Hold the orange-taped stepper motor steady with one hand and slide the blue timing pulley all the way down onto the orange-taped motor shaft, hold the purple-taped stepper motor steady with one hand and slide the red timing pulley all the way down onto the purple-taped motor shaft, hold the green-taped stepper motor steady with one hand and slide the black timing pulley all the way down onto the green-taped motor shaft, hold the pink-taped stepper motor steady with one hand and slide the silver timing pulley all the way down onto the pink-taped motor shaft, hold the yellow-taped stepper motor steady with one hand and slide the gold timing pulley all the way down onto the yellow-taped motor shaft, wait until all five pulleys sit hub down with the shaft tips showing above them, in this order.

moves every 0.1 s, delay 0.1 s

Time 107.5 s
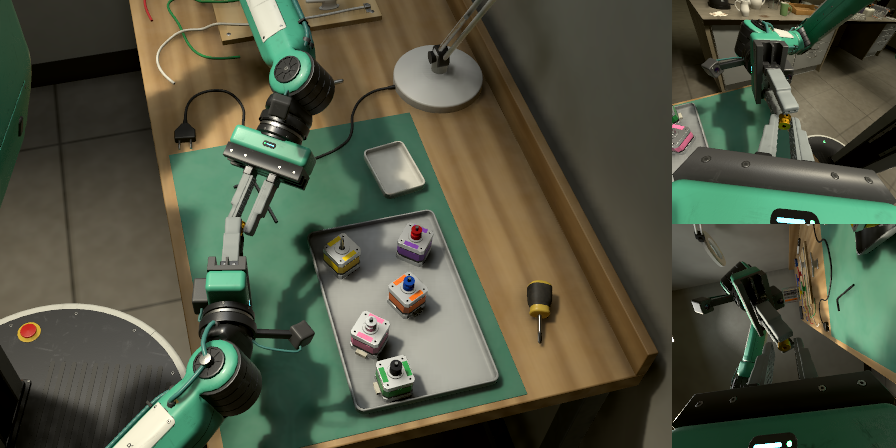C553 R474735425498500600501600500026e409755308 L474737425463542417408500540016e460706556

R498499499 L501499502500500499500
R497500496 L502499505501501498500
R495500490499500501500 L505501508502504495500
R493500483498500502500 L508503510504508490500
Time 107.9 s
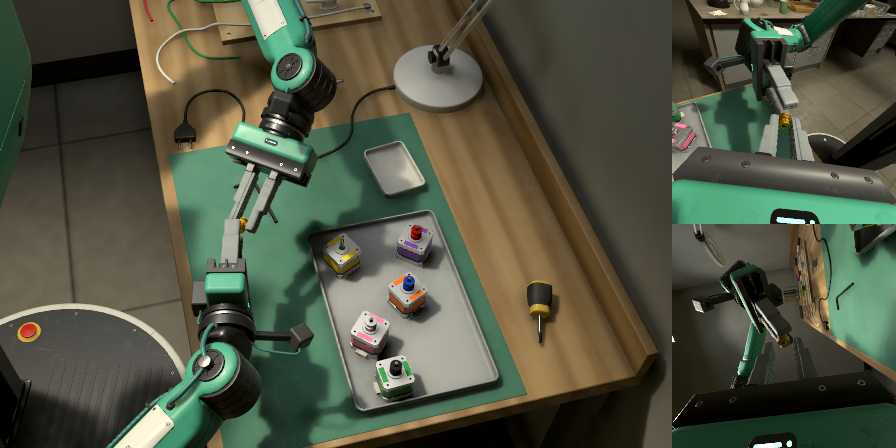C553 R474735423498500600500600500026e408755307 L475737426463543418409501542016e459706556

R496501479494501506500 L511505509507512484500
R500503478489501511500 L513507506510514480500
R509506483485501514505 L514507505511516478500e520478484
R519510491483502516500 L515507505511517477500e519478484
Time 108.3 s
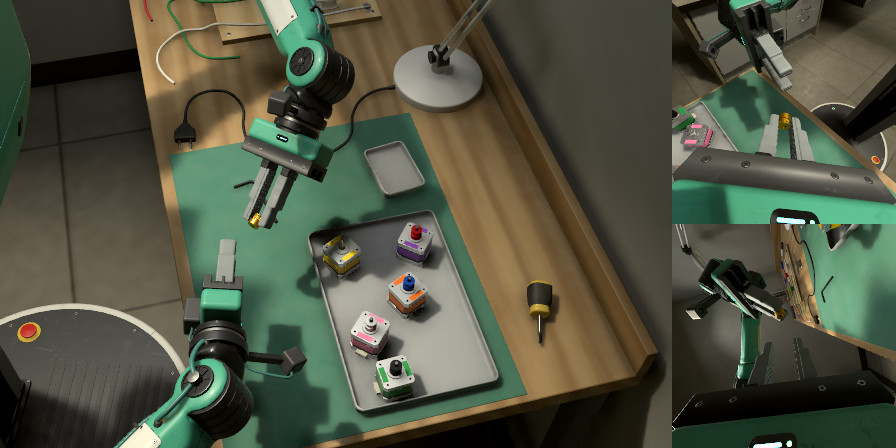C553 R473736415498512599488599488026e407748298 L481740430462561430421517558016e463701553

R527512500482502518510 L516507505511517476500e517480484
R532512505482502518500 L516507506510517476500e515481484
R534513508481502518505 L516506506510517477500
R534513509481502518500 L516506505511517477500
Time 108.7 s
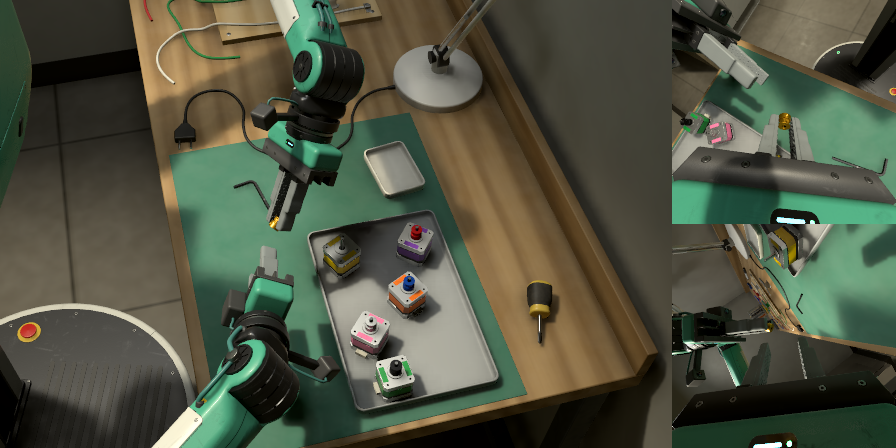C553 R487742415494539592460583462042e428737298 L489743432473584452451531581016e472691545

R533512511481502518506 L516506505511517477500
R532511513481502517500 L517505505510517476500
R531511514481502517505 L518504505510517476500
R530511515481502518500 L518503504510517477500e508483488
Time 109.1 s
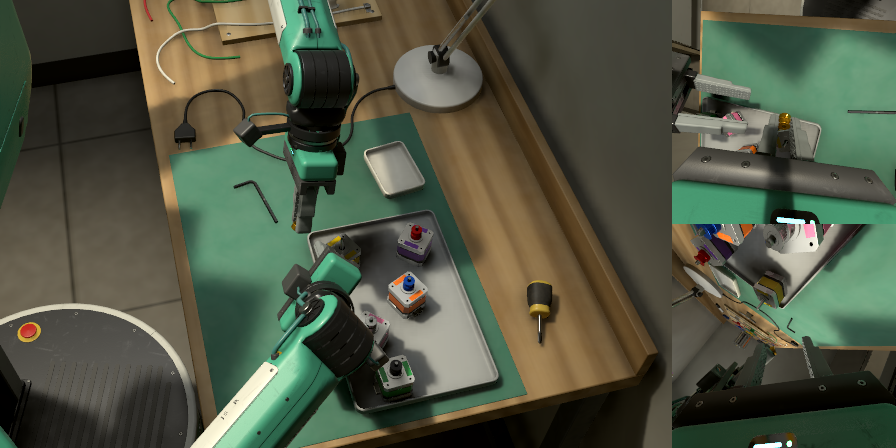C553 R500747420484557580441560446053e443732306 L496746434492594468480530593016e475686541

R527510515481502518504 L518503504510516477500e507483489
R523509516481502517500 L518503504511516476500
R516508516482502516500 L517503503511516477500
R509505517484502515500 L517501502510516478500
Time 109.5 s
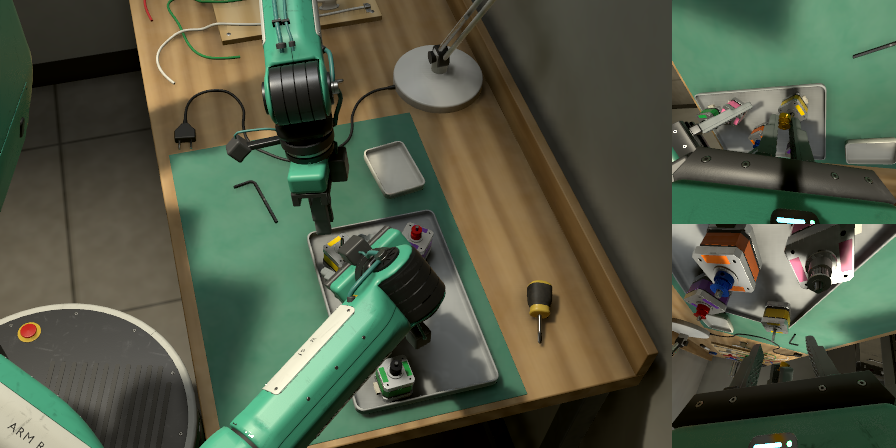C553 R512752426468570563428525436057e462725323 L504747435520596482513516598016e478679536

R503504514487502512500 L514501502508514482500
R500502510491501508500 L509500502505510487500
R500501505494500504500 L504499501503505492500
R499500502498500502500 L501499500
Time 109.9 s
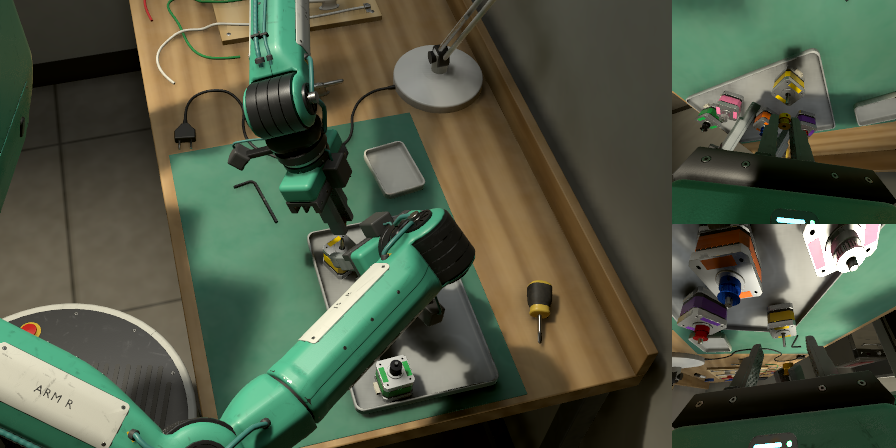C553 R513754432457574552424502435057e471719336 L510748436539591486532501595016e479676533

hold
R499499499
hold
hold
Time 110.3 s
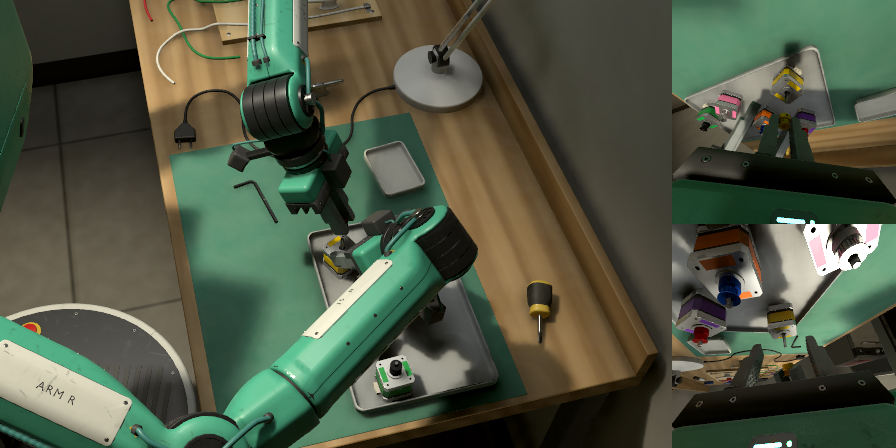C553 R513754432456574551424501435057e471719337 L510748436540591486533500594016e479676533

R497508502 L499501500
R495517504 L499502500
R494520505 L499503500
R495518505 L499504500
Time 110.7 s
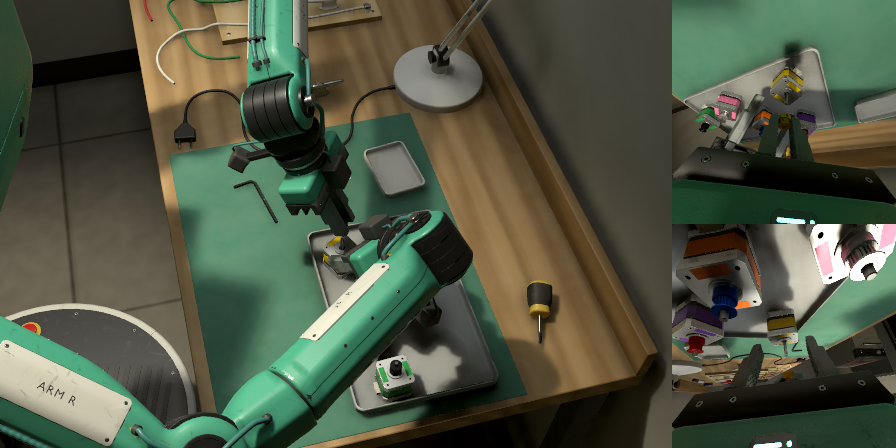C553 R512758433456574551424501435057e471721338 L510749436540591486533500595016e479676533

R496515504 L499506500
R497511502 L499507499
R497506501 L499507499
R498503501 L499506500
